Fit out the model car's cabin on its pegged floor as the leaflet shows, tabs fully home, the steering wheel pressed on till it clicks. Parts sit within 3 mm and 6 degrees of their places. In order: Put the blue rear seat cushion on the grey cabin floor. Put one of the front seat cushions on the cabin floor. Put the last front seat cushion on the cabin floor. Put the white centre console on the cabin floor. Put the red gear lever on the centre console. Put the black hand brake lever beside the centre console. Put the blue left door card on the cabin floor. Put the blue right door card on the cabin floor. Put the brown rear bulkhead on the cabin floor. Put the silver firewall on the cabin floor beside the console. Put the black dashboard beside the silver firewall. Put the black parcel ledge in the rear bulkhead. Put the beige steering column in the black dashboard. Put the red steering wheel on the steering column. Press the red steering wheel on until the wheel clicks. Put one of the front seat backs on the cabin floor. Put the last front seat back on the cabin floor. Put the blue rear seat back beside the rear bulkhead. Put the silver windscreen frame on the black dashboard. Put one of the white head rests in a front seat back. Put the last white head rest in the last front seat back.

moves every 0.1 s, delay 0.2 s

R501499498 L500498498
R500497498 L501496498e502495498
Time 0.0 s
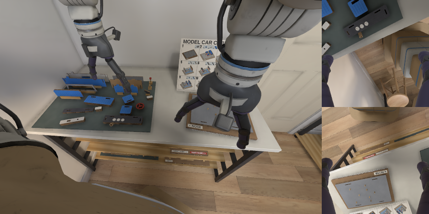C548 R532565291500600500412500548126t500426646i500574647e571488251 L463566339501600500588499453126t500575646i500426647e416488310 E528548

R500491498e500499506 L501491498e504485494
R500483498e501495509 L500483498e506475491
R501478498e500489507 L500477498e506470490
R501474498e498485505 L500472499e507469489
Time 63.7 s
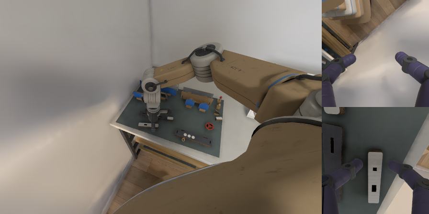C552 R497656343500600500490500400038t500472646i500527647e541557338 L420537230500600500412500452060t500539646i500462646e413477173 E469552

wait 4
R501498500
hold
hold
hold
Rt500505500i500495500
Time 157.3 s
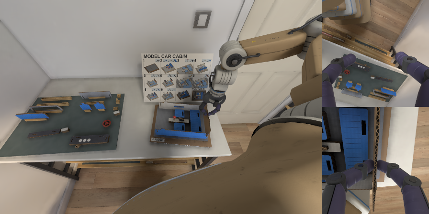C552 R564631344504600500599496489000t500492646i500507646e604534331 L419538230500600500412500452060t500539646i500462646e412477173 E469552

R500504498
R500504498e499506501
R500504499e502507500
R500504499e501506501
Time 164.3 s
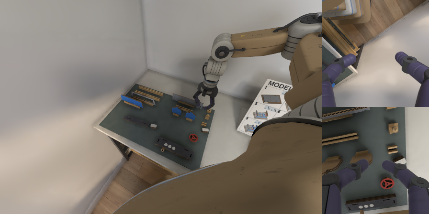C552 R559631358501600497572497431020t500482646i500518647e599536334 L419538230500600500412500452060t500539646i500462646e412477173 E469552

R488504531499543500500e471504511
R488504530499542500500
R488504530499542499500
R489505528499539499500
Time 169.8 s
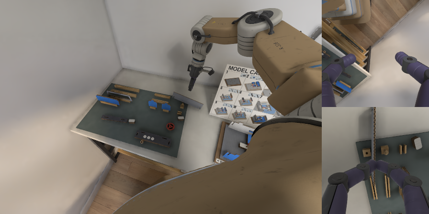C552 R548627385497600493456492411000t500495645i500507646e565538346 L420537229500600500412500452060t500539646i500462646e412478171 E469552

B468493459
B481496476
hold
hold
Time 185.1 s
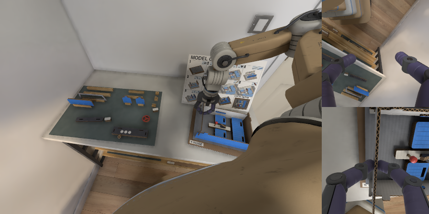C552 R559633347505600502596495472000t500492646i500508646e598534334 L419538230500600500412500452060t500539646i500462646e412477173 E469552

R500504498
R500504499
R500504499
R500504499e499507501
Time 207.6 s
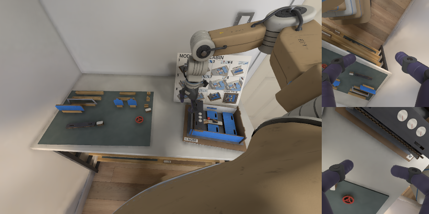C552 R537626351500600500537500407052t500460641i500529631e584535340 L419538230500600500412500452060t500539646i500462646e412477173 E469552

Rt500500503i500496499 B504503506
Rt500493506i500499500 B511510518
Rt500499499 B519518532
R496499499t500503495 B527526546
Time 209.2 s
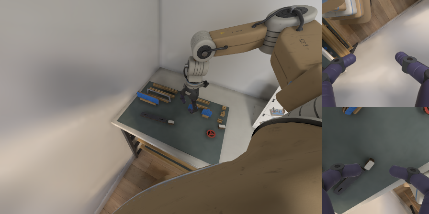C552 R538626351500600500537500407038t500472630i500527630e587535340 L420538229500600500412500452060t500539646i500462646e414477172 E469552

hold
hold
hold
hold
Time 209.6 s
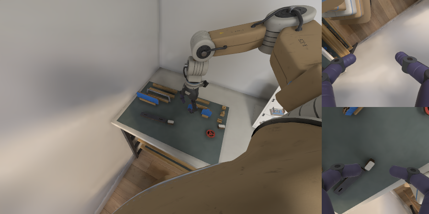C552 R537626351499600500537500407038t500472630i500527630e584535340 L419538230500600500412500452060t500539646i500462646e412477173 E469552

hold
hold
R490504501500505500500
R478511502500510500500
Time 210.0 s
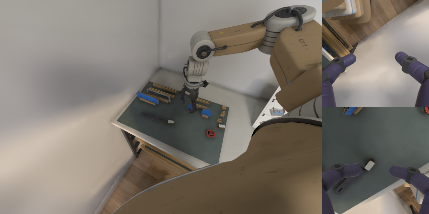C552 R537626351499600500537500407038t500472630i500527630e584535340 L419538230500600500412500452060t500539646i500462646e412477173 E469552

R464519505500517500500
R454524507501523500500
R447528507501526500500
R445529507501526501500
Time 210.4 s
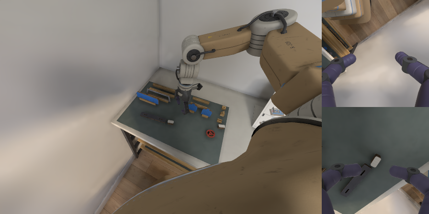C552 R528632353500600499523499403038t500472630i500527630e575538343 L419538230500600500412500452060t500539646i500462646e412477173 E469552

R448528507501525501500
R451527507501524501500
R464527505501517500500
R477527503501511500500
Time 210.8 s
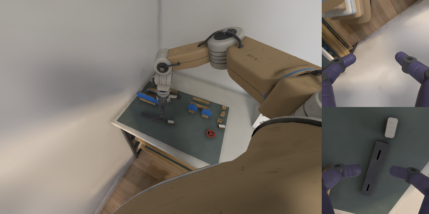C552 R505645357500600499484499401038t500472630i500527630e550549341 L420538230500600500412500452060t500539646i500462646e413477173 E469552

R489521501502506501500
R497514501
R501507500
hold
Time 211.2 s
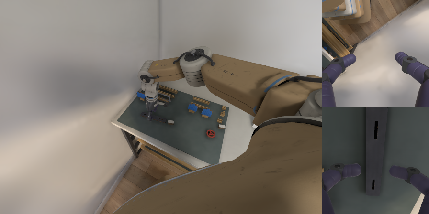C552 R494656358500600500466500406038t500472630i500527630e534558334 L420538230500600500412500452060t500539646i500462646e413477173 E469552

hold
hold
R501499500
R501501500
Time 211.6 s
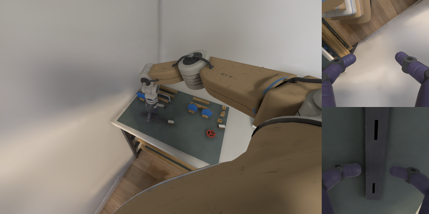C552 R494658359500600501466500406038t500472630i500527630e533560333 L420538230500600500412500452060t500539646i500462646e413477173 E469552

R502502499499500500500
R502503499
R501503499
R501503499
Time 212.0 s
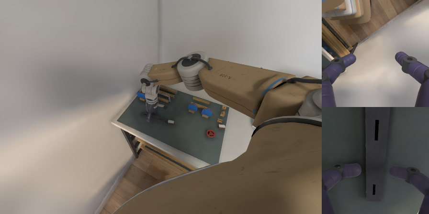C552 R494659359500600500466500406038t500472630i500527630e532560333 L420538230500600500412500452060t500539646i500462646e413477173 E469552

R502504499
R502504499
R501504499
R501503499
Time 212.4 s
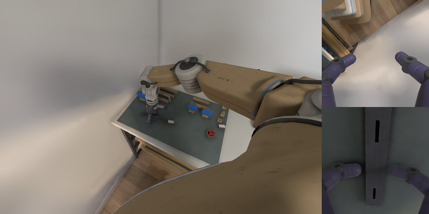C552 R494662359500600500466500406038t500472630i500527630e531562331 L420538230500600500412500452060t500539646i500462646e413477173 E469552

R501498499
hold
hold
hold
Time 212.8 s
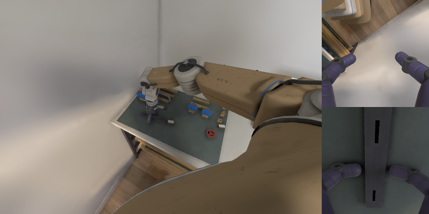C552 R494662359500600500466500406038t500472630i500527630e530563331 L420538230500600500412500452060t500539646i500462646e413477173 E469552

hold
hold
Rt500502500i500498500
Rt500505500i500495500
hold
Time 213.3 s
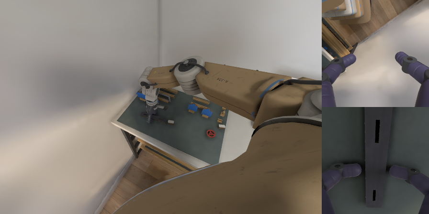C552 R494662359500600500466500406038t500473630i500527630e530563331 L420538230500600500412500452060t500539646i500462646e413477173 E469552

Ri500495500
Rt500502500i500495500
Rt500502500i500495500
Rt500503500i500495500
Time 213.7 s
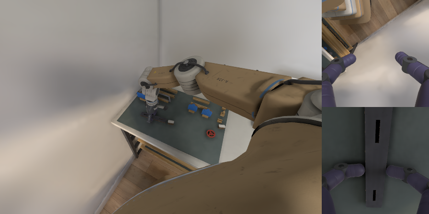C552 R494662359500600500466500406028t500477630i500522630e530563331 L420538230500600500412500452060t500539646i500462646e413477173 E469552

Rt500499499i500499499
R501499499t500501498i500496498
R501500499
Rt500504499i500495498
hold
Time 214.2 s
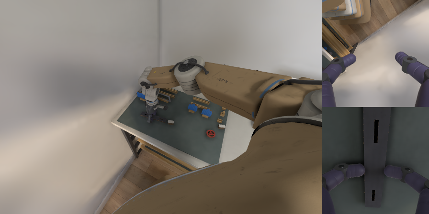C552 R494662359500600500466500406026t500477630i500519630e530563330 L420538230500600500412500452060t500539646i500462646e413477173 E469552

R502499499
hold
R502500498
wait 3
R502495498
R502491498
R501489499
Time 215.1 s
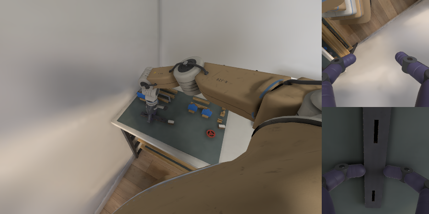C552 R494663359500600500466500406024t500478630i500519630e530563330 L420538230500600500412500452060t500539646i500462646e413477173 E469552

R501488499
R502481499
R502471499
R502459499
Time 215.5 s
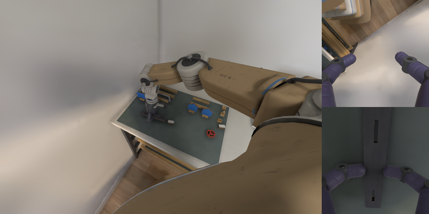C552 R494658359500600500466500406024t500478630i500519630e532560333 L420538230500600500412500452060t500539646i500462646e413477173 E469552

R501449499
R501452499e507466507
R501460499e502468504
R501470498e500475501
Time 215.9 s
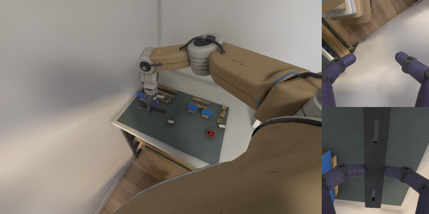C552 R494640359499600501466500406024t500478630i500519630e538550338 L420538230500600500412500452060t500539646i500462646e413477173 E469552

R502481499e498483500
R502490500e497490500
hold
R501498499
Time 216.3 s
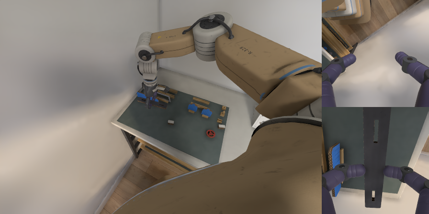C552 R494629359499600500466500406024t500478630i500519630e540539339 L420538230500600500412500452060t500539646i500462646e412477173 E469552

hold
hold
B496497494
B490491483
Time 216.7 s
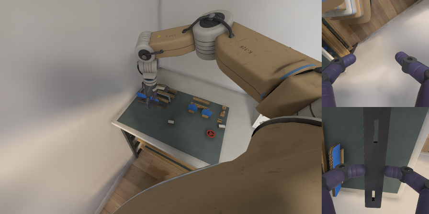C552 R494629359500600500466500406024t500478630i500519630e539538339 L420538230500600500412500452060t500539646i500462646e412477173 E469552

B483484471
R505499499 B477478460
B471473450
B465469440
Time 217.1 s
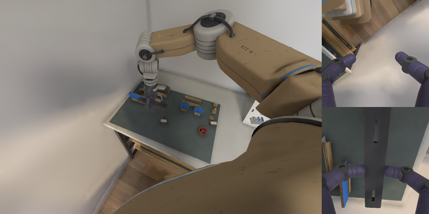C552 R495629359500600500466500406024t500478630i500519630e538537340 L420538230500600500412500452060t500539646i500462646e413477171 E469552

B460465433
B457462427
B455461425
B453460423
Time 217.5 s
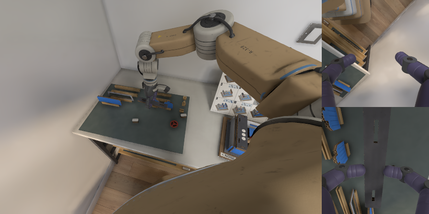C552 R494629358500600500466500406024t500478630i500519630e535538341 L420538229500600500412500452060t500539646i500462646e412477170 E469552

B456462426
B457463428
B460465434
B465469441
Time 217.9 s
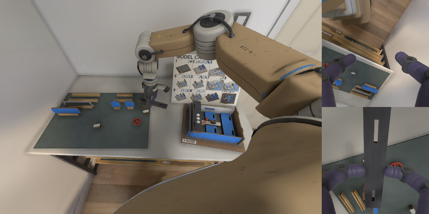C552 R494629359499600500466499406024t500478630i500519630e533538341 L420538230500600500412500452060t500539646i500462646e411477170 E469552

B471474450
B477479460
B483484471
B490490484
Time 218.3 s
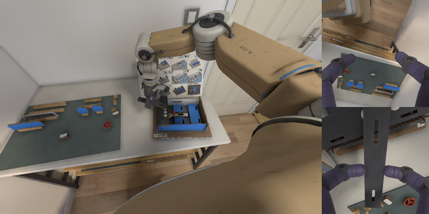C552 R493629359499600500466499406024t500478630i500519630e535538340 L419538230500600500412500452060t500539646i500462646e410477172 E469552

hold
hold
hold
hold
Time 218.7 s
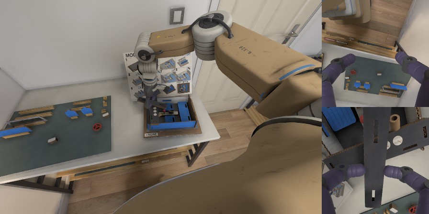C552 R493629359499600500466499406024t500478630i500519630e538538339 L419538230500600500412500452060t500539646i500462646e411477173 E469552

hold
hold
hold
hold
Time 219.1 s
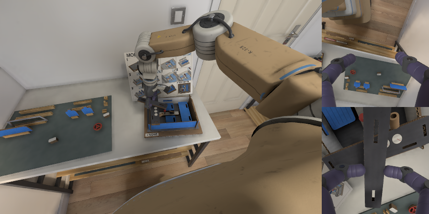C552 R494629359500600500466500406024t500478630i500519630e539538339 L420538230500600500412500452060t500539646i500462646e412477173 E469552

R511499500500506500500
R523498500500513500500
R539498502500521500500e536496509
R551498503500529500500e547496509
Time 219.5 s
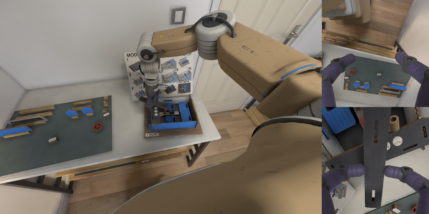C552 R497629359500600500460500408024t500478630i500519630e541538340 L420538230500600500412500452060t500539646i500462646e413477173 E469552

R558498503500533499500e551498507
R560498503500534499500e552498502
R559498503500534499500e551495499
R558499503499533499500e548498495
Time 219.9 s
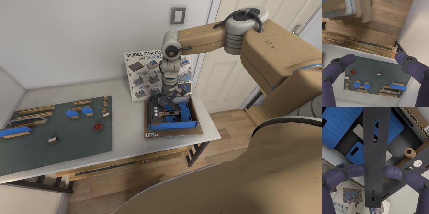C552 R519629360500600501425501434024t500478630i500519630e561536343 L420538230500600500412500452060t500539646i500462646e412477173 E469552

R556500503499532499500e545502492
R550502502500529499500e538503490
R535511501500520499500
R519519500500511499500
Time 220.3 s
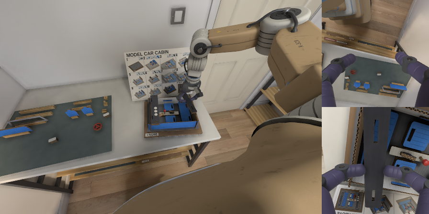C552 R543629362501600500402501478024t500478630i500519630e583536341 L419538230500600500412500452060t500539646i500462646e412477173 E469552

R508518499
R501512499501501500500
R499506499
hold
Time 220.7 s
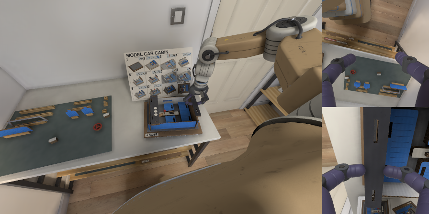C552 R551637362502600499400502493024t500478630i500519630e589540339 L419538230500600500412500452060t500539646i500462646e412477173 E469552

hold
hold
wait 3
R499498499
hold
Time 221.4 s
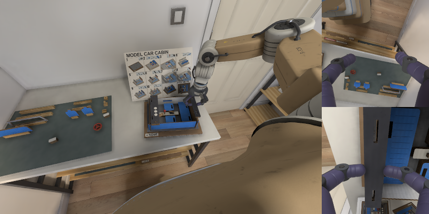C552 R551638362502600500400502493024t500478630i500519630e589541339 L419538230500600500412500452060t500539646i500462646e412477173 E469552

hold
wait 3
R500500498
R500502498
R500503499
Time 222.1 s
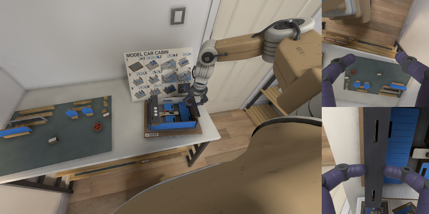C552 R551638362502600500400502493024t500478630i500519630e589541339 L419538230500600500412500452060t500539646i500462646e412477173 E469552

R500503499
R500503499
R501503499
R501502499
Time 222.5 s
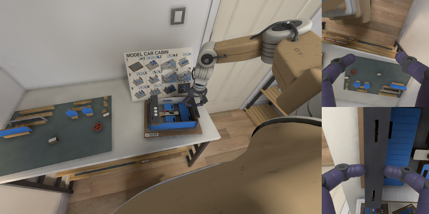C552 R551640362502600500400502493024t500478630i500519630e589542339 L419538230500600500412500452060t500539646i500462646e412477173 E469552

hold
hold
Ri500497500
Rt500501500i500499500
Rt500499500i500501500
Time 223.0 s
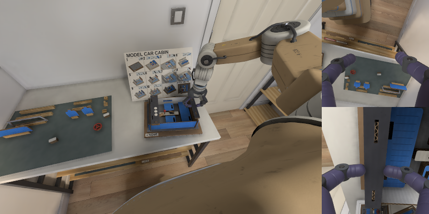C552 R551641362502600500400502493024t500478630i500519630e588542339 L419538230500600500412500452060t500539646i500462646e412477173 E469552

R500500498t500496500i500503500
Rt500494500i500505500
R500499499t500492501i500509500
Rt500496500i500507500
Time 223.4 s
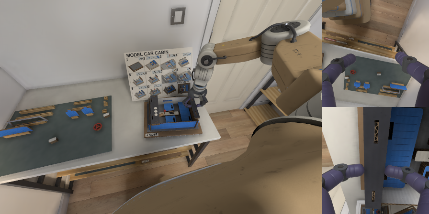C552 R551641362502600500400502493028t500476630i500521630e588542339 L419538230500600500412500452060t500539646i500462646e412477173 E469552

hold
R500497499
R500491499
R500484499
